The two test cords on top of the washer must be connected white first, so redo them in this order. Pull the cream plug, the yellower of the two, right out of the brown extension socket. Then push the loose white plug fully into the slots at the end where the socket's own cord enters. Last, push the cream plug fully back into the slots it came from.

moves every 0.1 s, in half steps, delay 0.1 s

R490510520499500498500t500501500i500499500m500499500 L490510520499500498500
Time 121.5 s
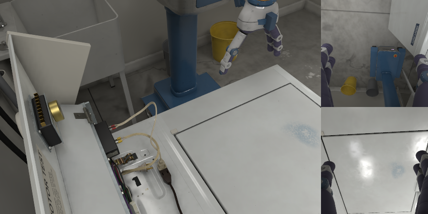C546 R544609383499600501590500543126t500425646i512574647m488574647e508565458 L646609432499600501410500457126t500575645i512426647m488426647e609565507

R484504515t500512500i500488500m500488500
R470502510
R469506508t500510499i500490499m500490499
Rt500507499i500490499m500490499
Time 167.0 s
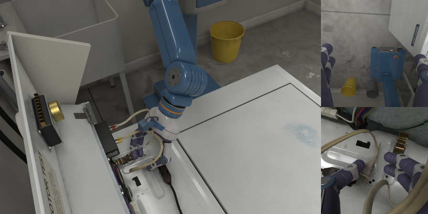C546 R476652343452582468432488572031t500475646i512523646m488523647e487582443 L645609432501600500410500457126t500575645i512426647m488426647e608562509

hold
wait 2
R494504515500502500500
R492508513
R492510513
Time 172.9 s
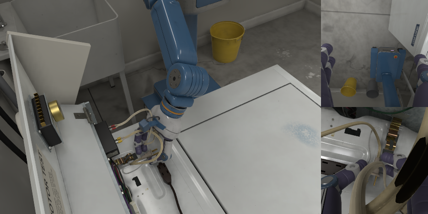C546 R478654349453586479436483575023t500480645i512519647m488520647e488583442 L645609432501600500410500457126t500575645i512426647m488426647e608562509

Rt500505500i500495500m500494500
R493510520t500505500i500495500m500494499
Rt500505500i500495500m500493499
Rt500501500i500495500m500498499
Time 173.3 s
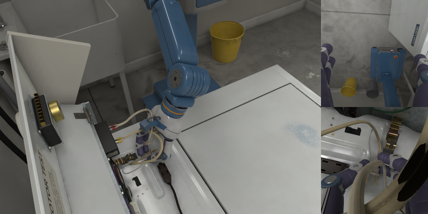C546 R478654349453585479436483575011t500485646i512512647m488515647e488584442 L645609432501600500410500457126t500575645i512426647m488426647e608562509

R494510519503502500500t500499500i500495500
Ri500495500
Rt500503499i500499499m500498499
R493510518503500500500t500507498i500497498m500494498
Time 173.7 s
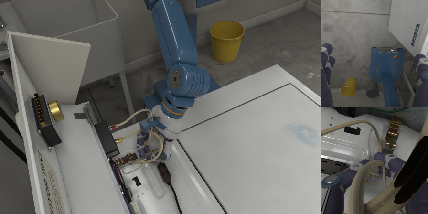C546 R478654349453586479437483575008t500486645i512507647m488516647e488584442 L645609432501600500410500457126t500575645i512426647m488426647e608563509

Rt500511496i500495497m500491497
Rt500511495i500494497m500489496
Ri500495498m500488496
Rt500509496m500489497
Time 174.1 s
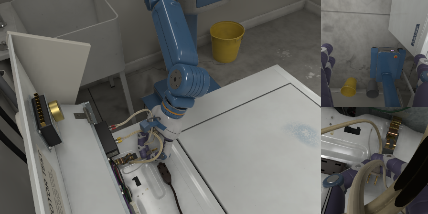C546 R478654349453586480436482575003t500489644i512502644m488516646e488585442 L645609432501600500410500457126t500575645i512426647m488426647e608562509

hold
hold
R495498516500498503500
R498488514496492505500
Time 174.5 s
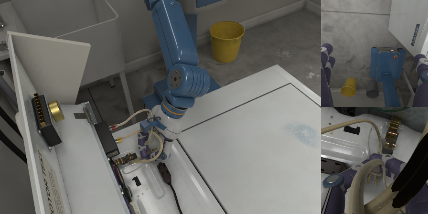C546 R478654349452586480436482575002t500489644i512500643m488516647e488585442 L646609432501600500410500457126t500575645i512426647m488426647e608562509

R504474509491484512500t500506498i500501500m500488496
R511470512490476517500t500502499i500503501m500490496
R520472510488468521500t500501500i500504502m500491497
R525480506487464522500t500504499m500493498
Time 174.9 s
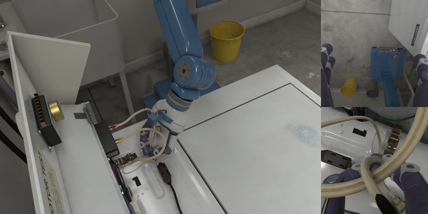C546 R480650349449580468428480566004t500488645i512502644m488516647e488577445 L645609432501600500410500457126t500575645i512426647m488426647e608563509

R528490501486464525500
R532498496486462525500
R536504495488462524500
R534510495488466521500
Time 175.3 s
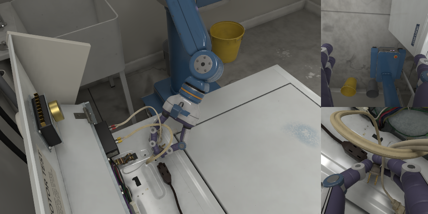C546 R488648347447566447416471547005t500488645i512504645m488516647e492570449 L645609432501600500410500457126t500575645i512426647m488426647e608563509

R526516498490474517500
R516522501494482512500
R507518502496490505500
R501512504
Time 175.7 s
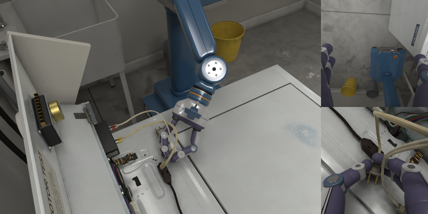C546 R493652345451557435413464534005t500488645i512504645m488516647e496571450 L645609432501600500410500457126t500575645i512426647m488426647e608562509

hold
Rt500505498i500499500
Rt500501498i500504500m500496498
Rt500493500i500513501m500503499
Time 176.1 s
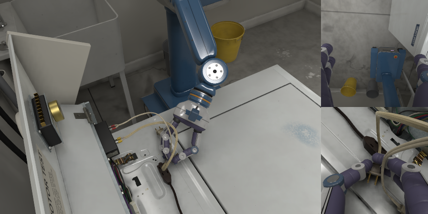C546 R494653345451557434413464533005t500488645i512504645m488516647e496572450 L645609432501600500410500457126t500575645i512426647m488426647e608562509

R495498506t500488500i500518501m500507499
Rt500488501i500516501m500508500
hold
Rt500497500
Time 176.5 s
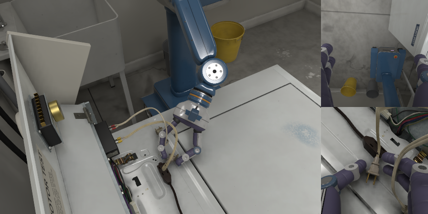C546 R494653345451557434413464533025t500478645i512520646m488521646e496572450 L645609432501600500410500457126t500575645i512426647m488426647e608562509

Rm500501500
hold
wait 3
R494496505502504496500
R494496505506506491500
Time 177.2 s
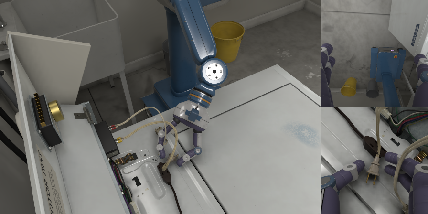C546 R494653345451557434413464533032t500475645i512524646m488524647e496572450 L645609432501600500410500457126t500575645i512426647m488426647e608563509

R494494505510510483500
R494494505515512476500
R494492505517514472500
R491494504518514471500
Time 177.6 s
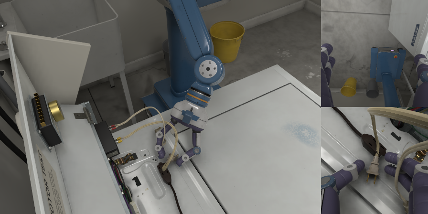C546 R493653345455569443411473537032t500475645i512524646m488524647e494571449 L645609432501600500410500457126t500575645i512426647m488426647e608562509

R491494504520516470500
R489496506520516470500
R490498507519516468500
R490498507519516468500
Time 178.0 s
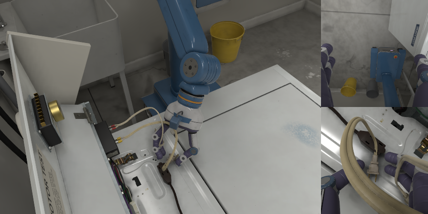C546 R493653345467585458411487544032t500475645i512524646m488524647e490574447 L645609432501600500410500457126t500575645i512426647m488426647e608562509

R491502512518514471500
R491506514518514474500
R492506516516510481500
R493506520510506487500
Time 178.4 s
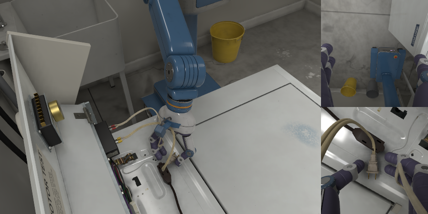C546 R492653345480594471414498551032t500475645i512524646m488524647e486580444 L645609432501600499410500457126t500575645i512426647m488426647e608562509

R494506522505504494500
hold
R494506522
hold
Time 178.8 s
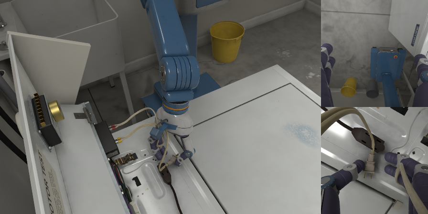C546 R492653345486596475416501554032t500475645i512524646m488524647e485583442 L645609432501600500410500457126t500575645i512426647m488426647e608562509

hold
R493506520
hold
R494508522503504500500
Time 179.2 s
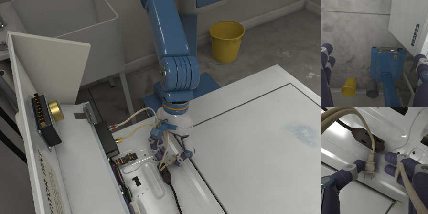C546 R492653345486596475416501554032t500475645i512524646m488524647e485583442 L645609432501600500410500457126t500575645i512426647m488426647e608562509

R497510522502512496500
R497512522501514494500
hold
R494506522502504499500
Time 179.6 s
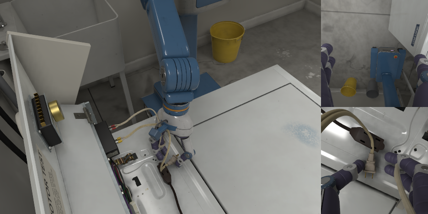C546 R493654345487596476419503559032t500475645i512524646m488524647e485584442 L645609432501600500410500457126t500575645i512426647m488426647e608562509

R494506522t500503500i500497500m500497500
Rt500505500i500495500m500495500
hold
Rt500505500i500495500m500495500
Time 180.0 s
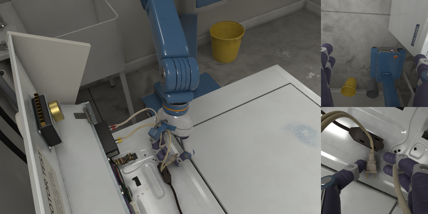C546 R493654345487596476420504560025t500479645i512521646m488521646e485584442 L645609432501600500410500457126t500575645i512426647m488426647e608562509

Rt500505500i500495500m500495500
Rt500505500m500495500
Rt500505500i500495500m500495500
Rt500499500i500495500m500500499
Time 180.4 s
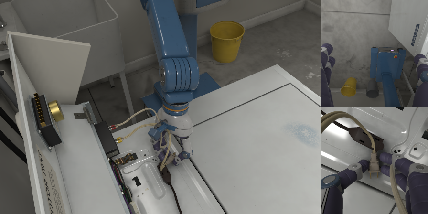C546 R493654345487596476420504560016t500483646i512516646m488517647e485584442 L645609432501600500410500457126t500575645i512426647m488426647e608562509

Ri500495500
Rt500505498i500498499m500496499
Rt500521491i500487494m500484495
Rt500531483i500479489m500476490
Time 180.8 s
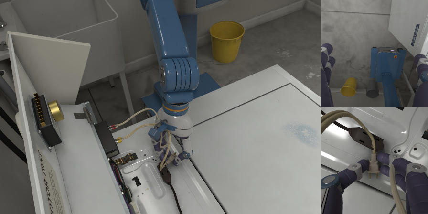C546 R493654345487596476420504560014t500484645i512513646m488516646e485584442 L645609432501600500410500457126t500575645i512426647m488426647e608562509

Rt500529484
hold
Rt500528484i500479490m500476489
Rt500529483i500478489
Rt500530483m500475489
Rt500530482i500477488m500474488
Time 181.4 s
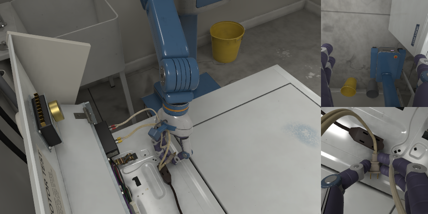C546 R493654345487596476420504560010t500486644i512512646m488516646e485584442 L645609432501600500410500457126t500575645i512426647m488426647e608562509

Rt500531481
R493502520500500500500i500476488m500473487
R493490518497498502500t500532480i500475487m500472486
R492476513490496507500t500533479
R493460508478492511500i500474486m500471485
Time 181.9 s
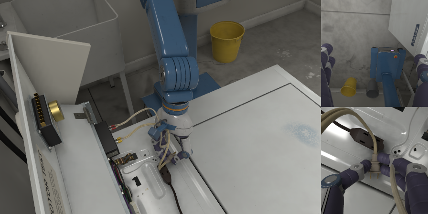C546 R493653345487596475419504559010t500487644i512512646m488516646e485582442 L645609432501600500410500457126t500575645i512426647m488426647e608562509

R490458507469488516500t500534478
R489462506463482518500t500534477i500473485m500470484
R488470501460478517500t500535477i500472485
R488480501462478516500t500535476i500472484m500469484
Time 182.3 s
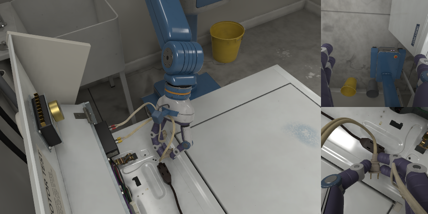C546 R492645344481587455414507550010t500487644i512512646m488516646e482569449 L645609432500600500410500457126t500575645i512426647m488426647e608563509

R488488501465478514500
R490492503470480513500
R491494502473482510500
R490496503476482508500
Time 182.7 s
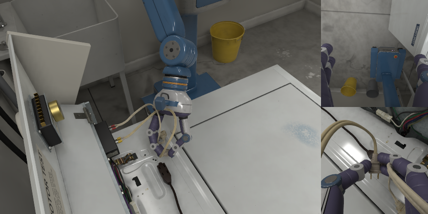C546 R491642342482571432406509533010t500487644i512512646m488516646e476562454 L645609432500600500410500457126t500575645i512426647m488426647e608563509

R490498503478482507500
R490498503478482507500
R491498502478482507500
R492500499478482507500
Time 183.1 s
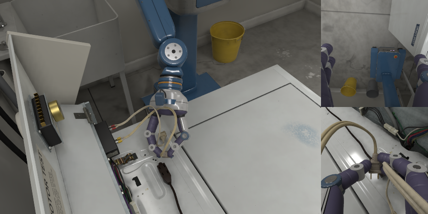C546 R490641341489558419402508519010t500487644i512512646m488516646e470561455 L645609432501600500410500457126t500575645i512426647m488426647e608563509

R493500498476480508500
R490500497476478508500
R490500497475476506500
R489502496475474506500
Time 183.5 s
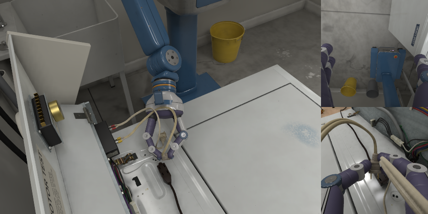C546 R490641339499543410400505504010t500487644i512512646m488516646e463564454 L646609432500600500410500457126t500575645i512426647m488426647e608563509

R489502496473472508500
R488502497473470508500
R489506496472470506500
R488510494474470505500
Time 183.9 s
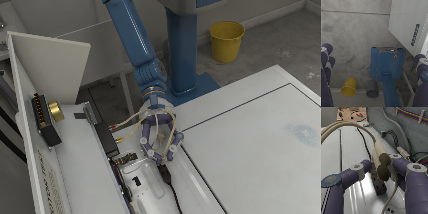C546 R489641338513528405401500486010t500487644i512512646m488516646e453571453 L645609432501600500410500457126t500575645i512426647m488426647e608563509

R491514494479474506500
R493514498486482505500
R496508501490488503500
hold
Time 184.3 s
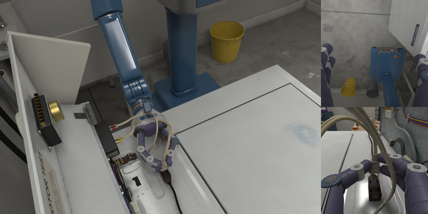C546 R488644335531513406406492468010t500487644i512512646m488516646e449580450 L645609432501600500410500457126t500575645i512426647m488426647e608562509

hold
hold
hold
R495500506
R495502506503502500500
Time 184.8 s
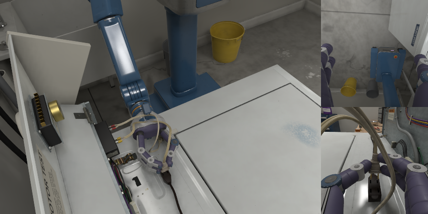C546 R489645335534510407407491465010t500487644i512512646m488516646e449581449 L645609432501600500410500457126t500575645i512426647m488426647e608562509

R495502506
R495500506
R494502505500500500500
R494504505
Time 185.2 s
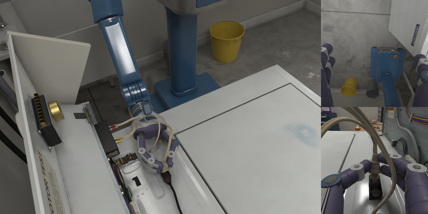C546 R489646336534511406407491465010t500487644i512512646m488516646e449581449 L645609432501600500410500457126t500575645i512426647m488426647e608563509

R495504504
R495504504
R494504505
R495508506
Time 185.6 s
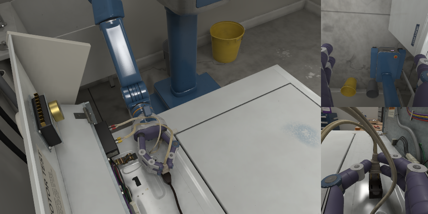C546 R489647335534511407407491465010t500487644i512512646m488516646e450582448 L645609432501600500410500457126t500575645i512426647m488426647e608563509

R494510505
R495512504
R495512504
hold
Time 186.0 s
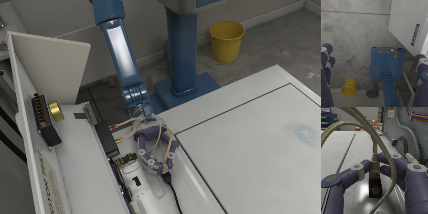C546 R489647335534510406407491465010t500488644i512512646m488516646e451583448 L645609433501600499410500457126t500575645i512426647m488426647e608562509

hold
R495506506
R495500506
R495496504501502502500
